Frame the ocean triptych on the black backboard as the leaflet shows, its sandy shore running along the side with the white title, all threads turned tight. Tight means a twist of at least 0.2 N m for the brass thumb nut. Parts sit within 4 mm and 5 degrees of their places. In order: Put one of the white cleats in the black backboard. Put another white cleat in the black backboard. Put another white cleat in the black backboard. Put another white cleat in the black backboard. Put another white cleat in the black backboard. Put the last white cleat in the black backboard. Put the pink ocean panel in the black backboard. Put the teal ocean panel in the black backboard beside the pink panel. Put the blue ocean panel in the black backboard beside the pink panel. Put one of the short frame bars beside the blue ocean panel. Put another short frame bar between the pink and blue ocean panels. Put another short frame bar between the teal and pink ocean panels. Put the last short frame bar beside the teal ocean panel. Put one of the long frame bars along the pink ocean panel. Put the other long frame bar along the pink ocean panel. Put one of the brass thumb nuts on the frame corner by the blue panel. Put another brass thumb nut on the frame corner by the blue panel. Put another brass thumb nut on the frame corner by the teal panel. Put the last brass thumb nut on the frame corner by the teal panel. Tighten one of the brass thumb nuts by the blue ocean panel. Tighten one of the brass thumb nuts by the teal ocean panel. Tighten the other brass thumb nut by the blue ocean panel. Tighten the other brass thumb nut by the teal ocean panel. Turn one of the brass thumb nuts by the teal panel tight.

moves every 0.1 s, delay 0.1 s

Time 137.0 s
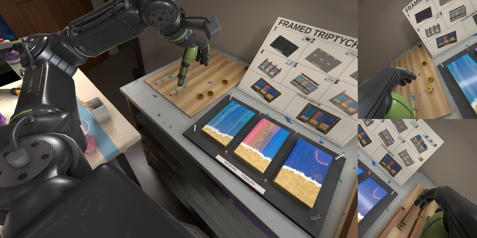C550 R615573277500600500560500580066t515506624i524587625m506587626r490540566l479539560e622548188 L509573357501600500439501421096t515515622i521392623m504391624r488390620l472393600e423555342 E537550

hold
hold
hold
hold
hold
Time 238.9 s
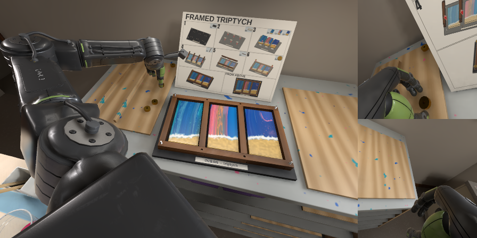C550 R623573251500600500576500565029t515525624i524568626m506569625r490540566l479539560e610547162 L478617403500600500514500401036t515478625i523428626m507428625r490460566l478461560e417553339 E549550

L500504499
L500502499
L500501499
L500501499
L500502499
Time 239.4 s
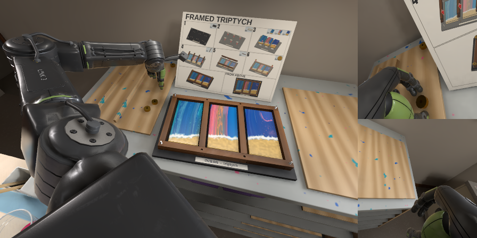C550 R623573251500600500576500565029t515525624i524568626m506569625r490540566l479539560e610547162 L478619403500600500514500401036t515478625i523428626m507428625r490460566l478461560e417553340 E549550

L500502499
L500502499
L500501499
L500501499
L500502499
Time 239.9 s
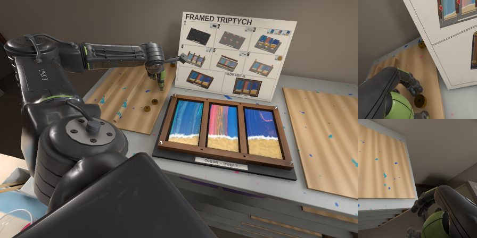C550 R623573251500600500576500565029t515525624i524568626m506569625r490540566l479539560e610547162 L478621403500600500514500401036t515478625i523428626m507428625r490460566l478461560e418554340 E549550

L500499499
Lt500501500
hold
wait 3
L499499500t500494500i500506500m500506500
Lt500498500i500502500m500502500
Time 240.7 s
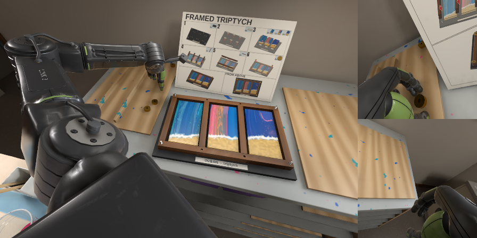C550 R623573251500600500576500565029t515525624i524568626m506569625r490540566l479539560e610547162 L478621403500600500514500401036t515479624i523428626m507428625r490460566l478461560e418554340 E549550

L499499500t500492499i500504499m499503499r500500499l501500499
Lt501488497i500506498m499505498r500500497l501500497
Lt501486497i499507499m499506498
Lm500505499r500500497l501500497
Li499506499m500503500r500500497l501500497
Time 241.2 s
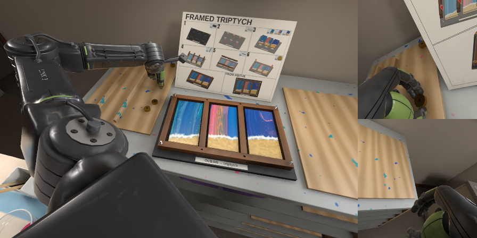C550 R623573251500600500576500565029t515525624i524568626m506569625r490540566l479539560e610547162 L478621403500600500514500401020t515469623i524434625m506435624r490460564l479461557e417553340 E549550

Li499507498m500503499
L500496499t501496500i500506499m500502500r500500497l500500498
L502483498t501496499r500500497l500500498
L508469496t501494499l500500498
L523466490500502500500t501493498i499506499m500502500r500499498l500499498
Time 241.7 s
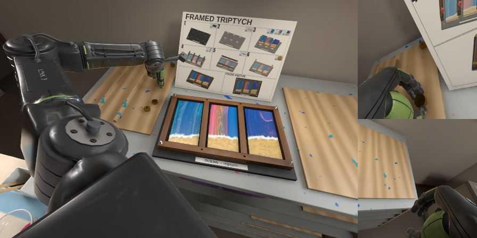C550 R623573251500600500576500565029t515525624i524568626m506569625r490540566l479539560e610547162 L479618403500600500514500401019t515469624i524435625m506436624r490460560l479461554e417553340 E549550

L539471485500504500500
L550483481500504500500
L554494480500504500500r499499499l500499499
L555499479500505500500
L555499479500505500500
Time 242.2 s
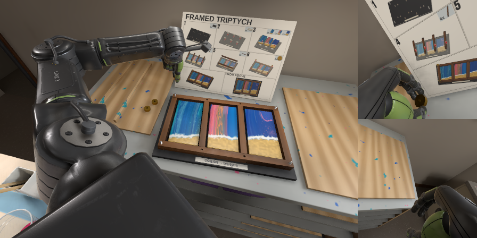C550 R623573251500600500576500565029t515525624i524568626m506569625r490540566l479539560e610547162 L499607396500600500508500400019t515469624i524435626m506437625r490459557l479460552e428559347 E549550

L555499479500504500500i499506498r500499499l500499499e545516516
L554499479500504500500e547513513
L554499478501505500500e550511510
L555499478501505500500
L555499479500505500500
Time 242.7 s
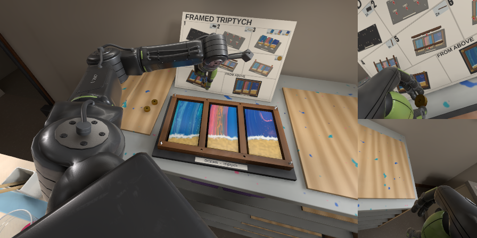C550 R623573251500600500576500565029t515525624i524568626m506569625r490540566l479539560e610547162 L529607385500600500499500400019t515469624i524435625m506437625r490458556l478458551e453568355 E549550

L553499479500504500500
L554500478500505500500
L554499479500505499500e552501493
L554499479500505499500t502492498m500502499r500499500e551498490
L553498480501504499500t503491498i499507498m500503499e550498486
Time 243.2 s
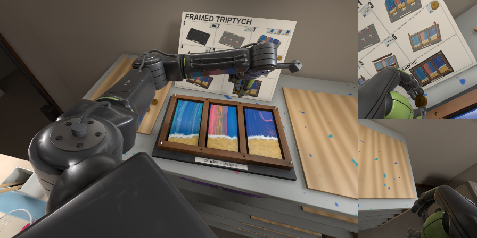C550 R622573251500600500576500565029t515525624i524568626m506569625r490540566l479539560e610547162 L560608373500600500490500400019t515469624i524435625m506437625r490458556l478458551e481571354 E549550

L547499482501504500500t503489497e543497485
L538499485500504500500i499508498m500503499
L528499488t502488497m500503499
L520499492500502499500
L510499496
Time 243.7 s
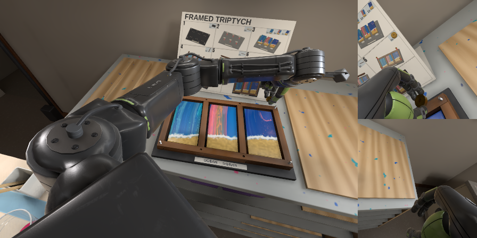C550 R622573250500600500576500565029t515525624i524568626m506569625r490540566l479539560e609547162 L583608364499600500484500401018t516469624i524435625m506438624r490457556l478458551e503570346 E549550

hold
L499499500
hold
hold
L500500499
L502501498
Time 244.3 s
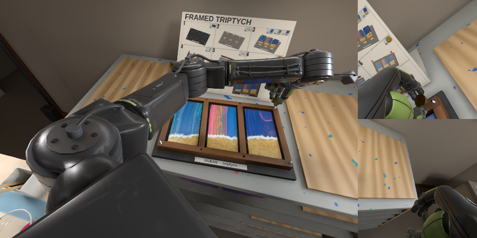C550 R622573250500600500576500565029t515525624i524568626m506569625r490540566l479539560e610547162 L586608363500600500483500402018t516469624i524435626m506438624r490457556l478458551e506569345 E549550

L503502498
L503502498501500499500
L503502498
L503502498
L503502498
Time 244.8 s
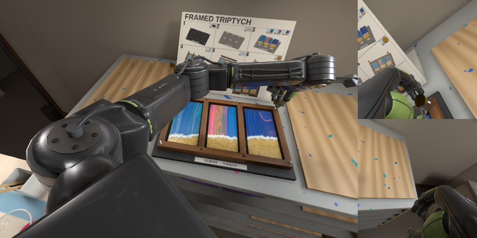C550 R622573250500600500576500565029t515525624i524568626m506569625r490540566l479539560e609547162 L589609362500600501483501402018t516469624i524435626m506438624r490457556l478458551e507570344 E549550

L501502499
L499501501t501490497i498509497
L497501502
L497501502
L498502501t501491498i499507498
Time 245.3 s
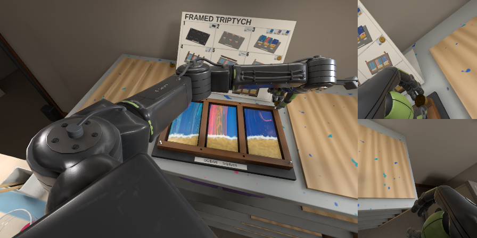C550 R622573250500600500576500565029t515525624i524568626m506569625r490540566l479539560e609547162 L589611362500600501483501402018t516469624i523435625m506438624r490457556l478458551e508571343 E549550

L498501501t501493498i499506498m500501499
L498501501
L498501501
L498502501
L498502502
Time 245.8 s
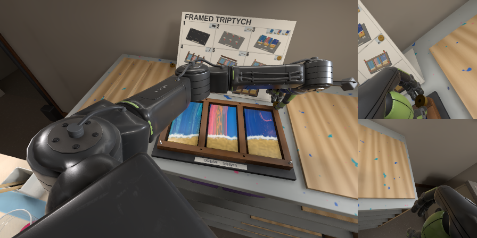C550 R622573250500600500576500565029t515525624i524568626m506569625r490540566l479539560e609547162 L589612363501600501483501402018t515470624i523436625m506438624r490457556l478458551e508571343 E549550

L497501502
L497501502
L499499500t501490498m500502500
L499498500t501489498
hold
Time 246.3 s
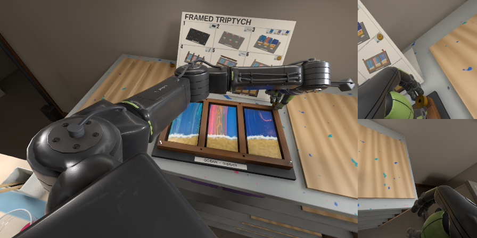C550 R622573251500600500576500565029t515525624i524568626m506569625r490540566l479539560e610547162 L589613363501600501483501402019t516470624i523436625m506438624r490457556l478458551e507572344 E549550

hold
hold
hold
Lt501492497i500505499m500501499
L498501501
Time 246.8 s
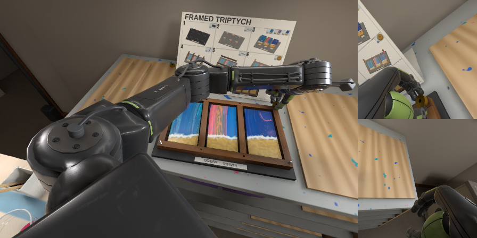C550 R622573251500600500576500565029t515525624i524568626m506569625r490540566l479539560e610547162 L589613363501600501483501402018t515470624i523436625m506438624r490457556l478458551e507572343 E549550

L498503500499500500500t501491497
L498504500t502489498i499506499m500502500
L499503501t502489497m500503499
Lt502488497i499506498
hold
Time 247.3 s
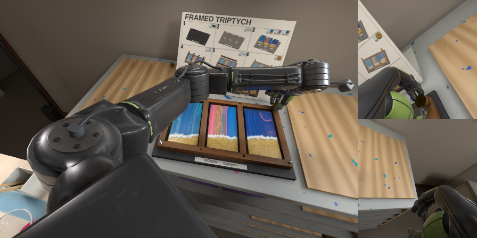C550 R622573251500600500576500565029t515525624i524568626m506569625r490540566l479539560e610547162 L589614363501600500483500402017t515470624i524437625m506440624r490457556l478458551e508572344 E549550

Lm500501500
hold
L499499500
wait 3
L499499500
hold
hold
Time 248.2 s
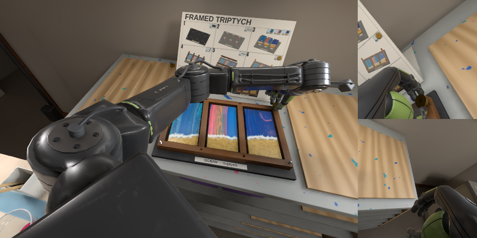C550 R622573251500600500576500565029t515525624i524568626m506569625r490540566l479539560e610547162 L589614363500600500483500402017t515470624i524436625m506439624r490457556l478458551e508572343 E549550

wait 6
Lt502494499i499503500m500501500
Lt500501500i500501500m500501500
Lt500502500i500498500m500498500
Lt500504500i500496500m500495500
Lt500506500i500493500m500491500r500501502l500501501
Lt500506500i500495500m500492501r500501504l501503503
Lt500504500l500501504
Li500499500m500497501r500501507l500501503
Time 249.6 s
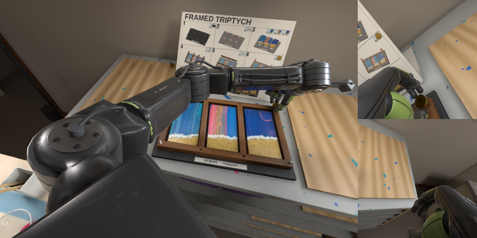C550 R622573250500600500576500565029t515525624i524568626m506569625r490540566l479539560e609547162 L589614363500600500483500402031t515477624i524430625m506431624r490458558l478459552e508572343 E549550

L498497500r500501505l500500506
L498493500r500501505
L494485501
L486476502500501500500
L471477504500503500500
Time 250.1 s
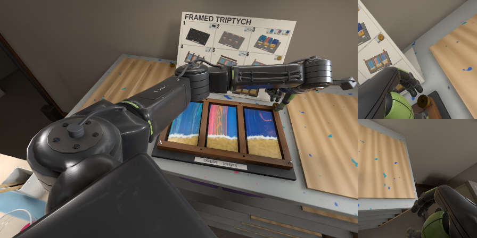C550 R622573250500600500576500565029t515525624i524568626m506569625r490540566l479539560e609547162 L588611363500600500483500402034t515478624i524429625m506429625r490460565l478461559e507571344 E549550

L453488506500506500500
L442497507500508500500i500499500
L438499508500508500500e436500519
L439500507499507500500
L439501506499508501500
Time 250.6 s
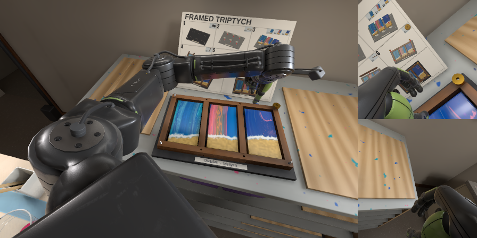C550 R622573250500600500576500565029t515525624i524568626m506569625r490540566l479539560e610547162 L564605366501600501472501404035t515478624i524428625m506429625r490460566l478460559e482571354 E549550

L439500506499508501500
L440500507500508500500
L440500507500508500500
L439500507499507501500
L440499506499507501500
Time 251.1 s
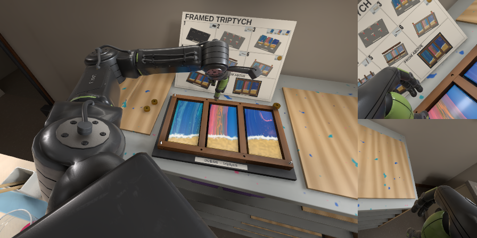C550 R622573250500600500576500565029t515525624i524568626m506569625r490540566l479539560e610547162 L532605370501600500458501409035t515478624i524428625m506429625r490460566l478460559e445566353 E549550

L441499506500508500500
L440499506500508500500m500499500
L441499506500507500500
L441500506500507500500e457465454
L441499506499508500500e465468453
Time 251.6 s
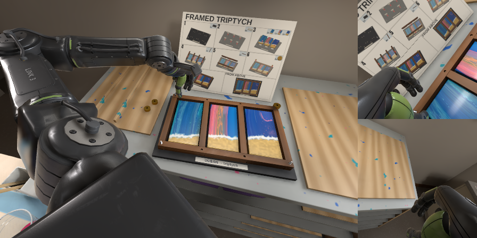C550 R623573251500600500576500565029t515525624i524568626m506569625r490540566l479539560e610547162 L500605373500600500446500416035t515478624i524428625m506428625r490460566l478460559e412548335 E549550

L446502507500507500500e474472458
L456508505500505500500e485481470
L470513504500504500500
L484517502
L495515500
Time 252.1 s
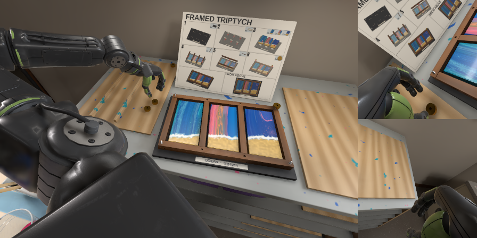C550 R623573251500600500576500565029t515525624i524568626m506569625r490540566l479539560e611547162 L474608377501600500436500423035t515478624i524428625m506428625r490460566l478460559e400535316 E549550

L500507500
hold
hold
hold
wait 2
L501499500
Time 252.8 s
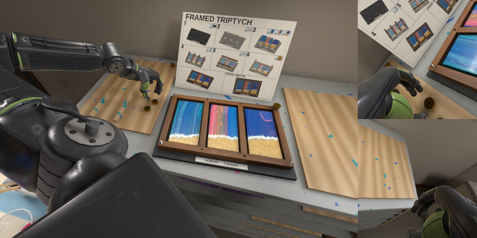C550 R623573251500600500576500565029t515525624i524568626m506569625r490540566l479539560e611547162 L473612377500600500436500423035t515478624i524428625m506428625r490460566l478460559e400535317 E549550

hold
hold
hold
L502507499500503501500t501497500i500501500m500501500
L503514499500506501500t501493499i499503500m500504499r500500498l501500498
L503515499t500498500i500501500m500501500r499500500l501501500
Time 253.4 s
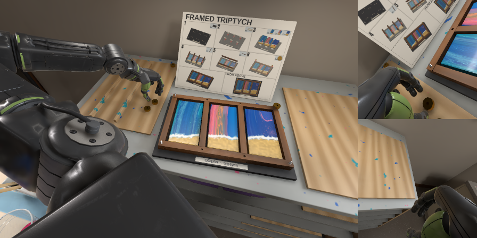C550 R623573251500600500576500565029t515525624i524568626m506569625r490540566l479539560e611547162 L473614377500600500434500425034t515477624i524429625m506428625r490460566l478460559e400536318 E549550

L502512499500502500500t500502500r500500501
L500510499
L500507500l500500501
hold
hold
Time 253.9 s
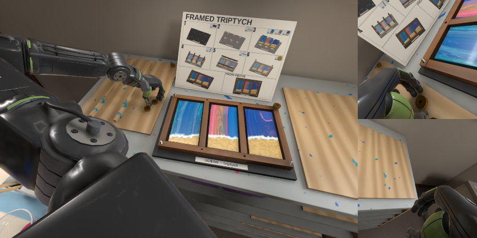C550 R623573251500600500576500565029t515525624i524568626m506569625r490540566l479539560e611547162 L474621377499600500431499427033t515477624i524429625m506429625r490460566l479461560e402537320 E549550

hold
Lt500489500i500510500m500511500
Lt500497500i500501500m500502500r500500499l500500499
Lt500497500i500503500m500504500l500499500
Li500503500m500502500
Lt500495499i499504500m500505499l501500500
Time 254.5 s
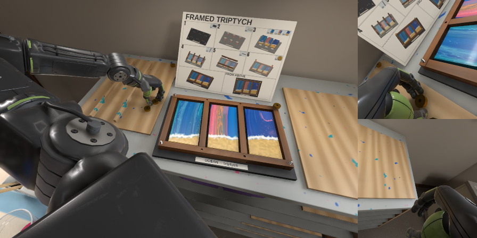C550 R623573251500600500576500565029t515525624i524568626m506569625r490540566l479539560e611547162 L474620377500600500432499427025t515473624i524433625m506434625r490460566l479461559e402538321 E549550

Lt501490498i499506499m500506498r500500497l500500498
Lt501489497l501500497
Lr500500497
Li499506498m500505498r500500497l501499498
Lt500491498r500500497l500500498
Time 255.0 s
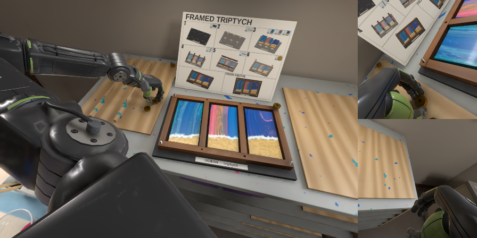C550 R623573251500600500576500565029t515525624i524568626m506569625r490540566l479539560e611547162 L474620377500600500432499427019t515470624i524436625m506437625r490460563l479460557e402538321 E549550

Lt500490498l500500498
Lr500500497l500500498
Lt501489497l500499498
Lm500505498r500499497l500499498
Lt502488497l500499498
L502490498
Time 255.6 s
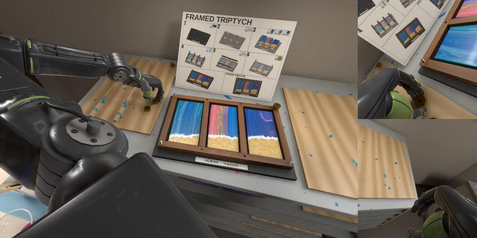C550 R623573251500600500576500565029t515525624i524568626m506569625r490540566l479539560e611547162 L474620377500600500432499427019t514470624i523437625m506437625r491460558l479459553e402538321 E549550

L506473496500499500500t502489497r499499499l500499498
L518466491500497500500
L536472482500495500500
L550483476500493500500t501489497r500498499
L557492475500491500500
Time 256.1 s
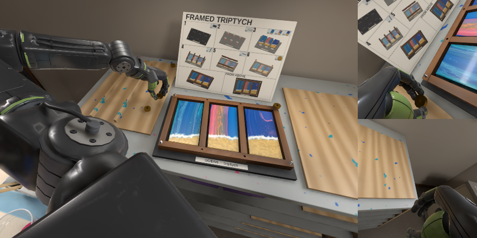C550 R623573251500600500576500565029t515525624i524568626m506569625r490540566l479539560e611547162 L482609373500600499435499424019t515470624i524436625m506437625r490458556l478458551e402537321 E549550

L558498474500491500500
L557500474500491500500
L556500473500491500500
L556499470500491500500e569541542
L555499467500491500500e577535534
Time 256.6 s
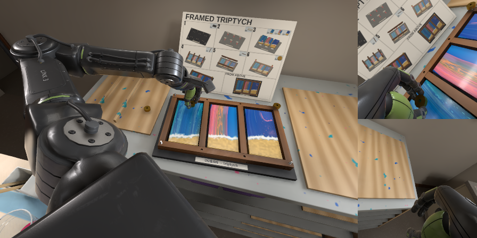C550 R623573251500600500576500565029t515525624i524568626m506569625r490540566l479539560e610547162 L513608358500600499448499415019t515470624i524436625m506437625r490457556l478458551e423557344 E549550

L554499465501492500500e584532524
L551500461500492501500e587529513
L548500459500492501500e584518505
L548500458500492500500e582498499
L547500457500493500500e579482493
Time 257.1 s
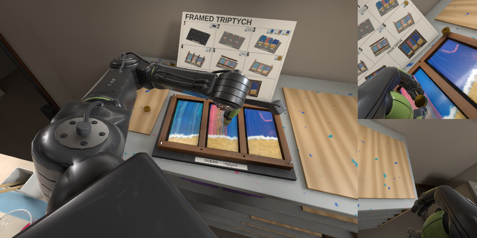C550 R623573251500600500576500565029t515525624i524568626m506569625r490540566l479539560e610547162 L541608339500600500463499407019t515470624i524436625m506437625r490457556l478458551e467572355 E549550

L546499457500493500500e575473486
L546499457500492500500e573466478
L543499460500493500500e564465473
L537499466500494500500e552468471
L529498473499495499500e538473473
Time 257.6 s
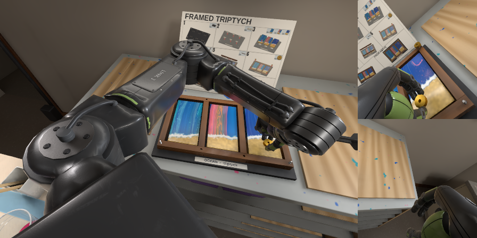C550 R622573251499600500576501565029t515525624i524568626m506569625r490540566l479539560e610547162 L567608317499600500476500403019t515470624i524436625m506437625r490457556l478458551e507558346 E549550

L521499479499496499500e527480478
L513499487e516488486
Le507493493
hold
L498499500
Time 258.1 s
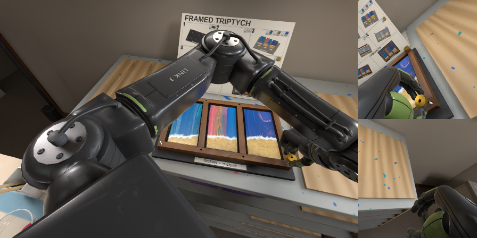C550 R622574251500600500576500565029t515525624i524568626m506569625r490540566l479539560e609547162 L578609307499600500482500402019t515470624i524436625m506437625r490457556l478458551e520549336 E549550

hold
hold
hold
L498499501
hold
hold
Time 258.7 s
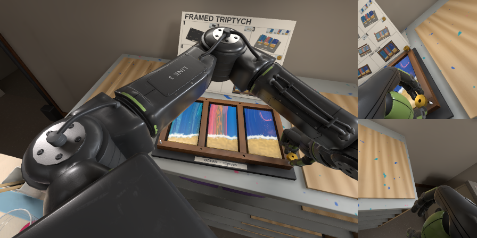C550 R622573251500600500576500565029t515525624i524568626m506569625r490540566l479539560e610547162 L577608307500600500482500402019t515470624i524436625m506437625r490457556l478458551e520548336 E549550

L498499500
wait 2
L501500499
L502501498
L503501497500500499500
L503501496e504497496
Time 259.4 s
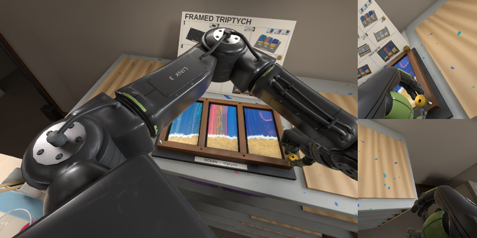C550 R622573251500600500576500565029t515525624i524568626m506569625r490540566l479539560e610547162 L578609307500600500482499402019t515470624i524436625m506437625r490457556l478458551e521548336 E549550

L502501497e504496496
L500501499e502495498
L499501501e500493499
L498501502
L497501501
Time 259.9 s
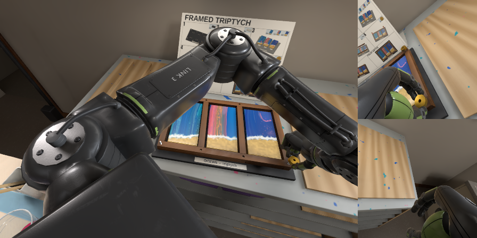C550 R622574251500600500576500565029t515525624i524568626m506569625r490540566l479539560e609547162 L579610306500600500482500402019t515470624i524436625m506437625r490457556l478458551e522546334 E549550

L498500501
L498502502
L498502502
L498501501
L498502501
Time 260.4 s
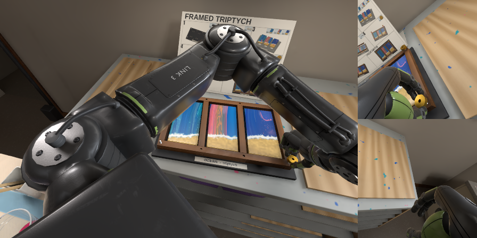C550 R622573251500600500576500565029t515525624i524568626m506569625r490540566l479539560e610547162 L579611307500600500482500402019t515470624i523436625m506437625r490457556l478458551e521546335 E549550

L497503502
L499498500
Lt500488497i500505499m500504499
hold
hold
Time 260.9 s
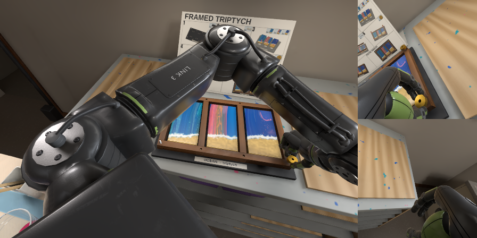C550 R622573251500600500576500565029t515525624i524568626m506569625r490540566l479539560e610547162 L579611307500600500482500402019t515470624i524436625m506437625r490457556l478458551e521547335 E549550

hold
hold
Lm499506498
L498500500500499499500
L498502500
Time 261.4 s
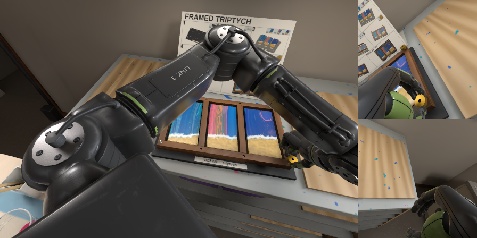C550 R622573251500600500576500565029t515525624i524568626m506569625r490540566l479539560e610547162 L579611307500600500482500402018t514470624i525436625m506437625r490457556l478458551e521547335 E549550

L498503500
L499503500
L499502501
Lt502489497i498506498m501503499
hold
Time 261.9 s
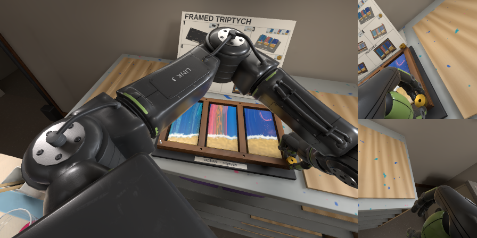C550 R622573251500600500576500565029t515525624i524568626m506569625r490540566l479539560e610547162 L579613306501600499483500402017t514470624i525436625m505439625r490457556l478458551e522548335 E549550

hold
Lt501494498i500503499m500501499
Lt499500500i501500500m499500500
Lt500502500i500498500m499498500
L498499500499500499500t500504500i500495500m500495500
Lt500506500i500492500m500490500r500501502l500501501
L499499500t500506500i499494500m501492500r500504504l501503503
Lt501503500r500501505l500501504
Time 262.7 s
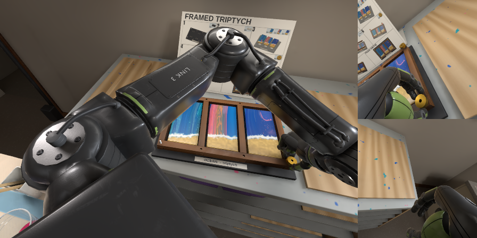C550 R622573251500600500576500565029t515525624i524568626m506569625r490540566l479539560e610547162 L579613307502600499483499402027t514474624i525432625m505434625r490457556l478458551e521548335 E549550

Lr500501503l500501503
L499496499r500499505l500501506
L498490500
L494482504
L487475510r500500502e487482509
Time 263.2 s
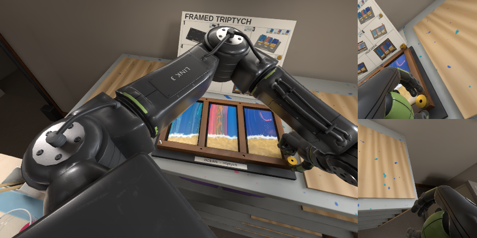C550 R622573251500600500576500565029t515525624i524568626m506569625r490540566l479539560e610547162 L579611307502600499483499402034t515478624i524428625m506429625r490459563l478461558e521547335 E549550

L476477521e475473516
L462488534500500499500r500501501e460480526
L453497542r500501501e447490532
L452500544500501499500e441497530
L452499544500501499500e436501526
